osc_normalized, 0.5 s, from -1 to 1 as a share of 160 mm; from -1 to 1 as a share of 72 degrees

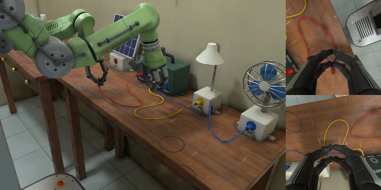R 433 -252 125, 22 -3 -98, 11 99 -1, 0, tips 19 -7 146, 18 6 146, -18 6 146, -18 -7 146. L 348 8 72, 15 -14 -98, -86 46 -20, 0, tips 18 4 148, 18 -7 149, -18 -11 147, -18 6 146. Base. Camera -147 -829 522, 59 66 -47, 76 -66 2

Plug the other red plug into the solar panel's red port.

[-0.002, 0.002, 0.001, 0.000, 0.000, 0.000, 0.99, 0.000, 0.000, 0.000, 0.000, 0.000, 0.000, 0.000, 0.000, 0.000, 0.000, 0.000, 0.000, 0.212, 0.465, 0.093, 0.081, -0.152, -0.255, 1.00, 0.000, 0.000, 0.000, 0.000, 0.000, 0.000, 0.000, 0.000, 0.000, 0.000, 0.000, 0.000, 0.000, 0.000, 0.000]
